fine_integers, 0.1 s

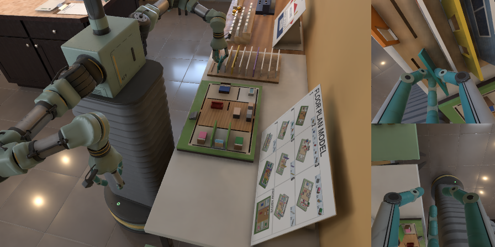R 280 -431 210, 0 0 -100, -91 42 0, 44, tips 0 -30 147, 26 15 147, -26 15 147. L 321 553 63, 4 1 -100, 99 9 4, 1, tips 0 11 145, 5 -5 144, -5 -5 144. Base. Camera 726 -774 928, -32 64 -70, 92 38 -8
28007,-43117,21027,16916,-26442,-58,4354,0,-2997,14673,2558,1477,14692,-2573,1504,14679,32125,55296,6281,20978,23043,478,86,0,1092,14499,505,-507,14392,-514,-505,14392,0,0,0

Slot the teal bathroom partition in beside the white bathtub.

28014,-43094,21034,16918,-26443,-55,4361,0,-3006,14671,2542,1494,14685,-2557,1475,14672,32130,55291,8387,20975,23040,481,2433,0,-1284,13000,-2005,1154,12106,2001,1158,12104,4,6,1
